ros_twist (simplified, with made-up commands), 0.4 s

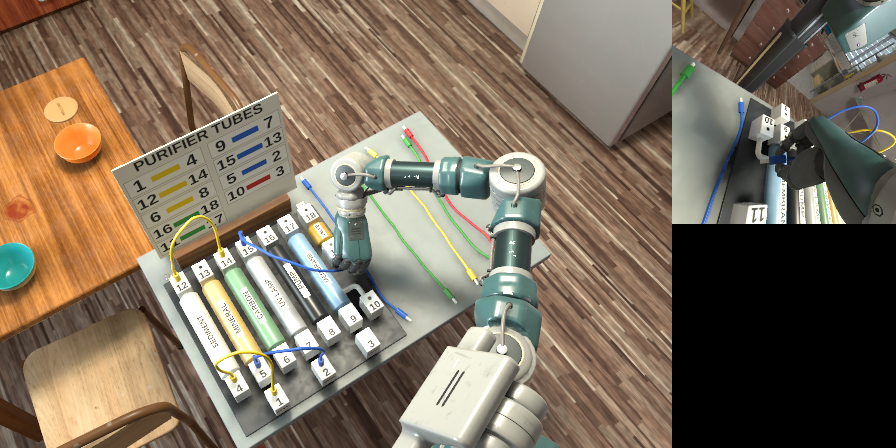R 397 -334 897, 11 17 -98, -67 74 5, 0, tips 13 37 123, 21 57 125, 6 45 63, -10 43 56, -22 42 51. Base. Camera 132 190 2092, 25 -43 -87, -87 -49 -1

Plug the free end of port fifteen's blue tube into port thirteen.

twist: {linear: {x: 0.117, y: 0.089, z: 0.061}, angular: {x: -0.07, y: -0.69, z: -0.18}}
gripper: {position: 0.000}
thumb: {thumb_x: 0.005, thumb_y: 0.006, thumb_z: -0.004}
index: {index_x: 0.001, index_y: -0.003, index_z: -0.003}
middle: {middle_x: 0.000, middle_y: 0.000, middle_z: -0.002}
ring: {ring_x: 0.000, ring_y: 0.002, ring_z: -0.002}
little: {little_x: 0.000, little_y: 0.000, little_z: 0.000}
cmd_vel: {linear: {x: 0.000, y: 0.000}, angular: {z: 0.000}}
